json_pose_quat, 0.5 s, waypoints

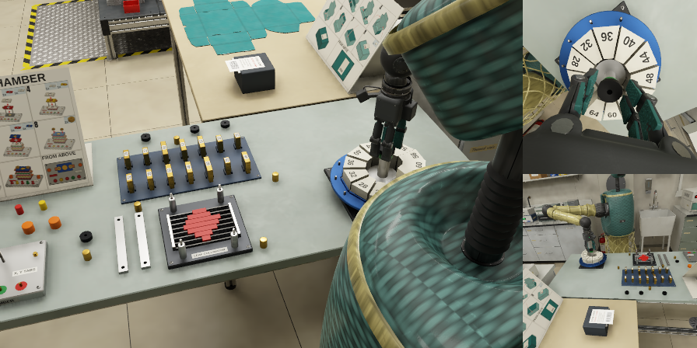R 558 -371 140, -1 0 -100, 39 -92 0, 49. Base. Camera -159 391 899, 66 -39 -64, -51 -86 -1
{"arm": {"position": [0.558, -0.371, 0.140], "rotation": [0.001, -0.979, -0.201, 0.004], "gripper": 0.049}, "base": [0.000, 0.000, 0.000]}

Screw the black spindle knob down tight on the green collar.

{"arm": {"rotation": [0.001, -0.988, -0.155, 0.004], "gripper": 0.026}}
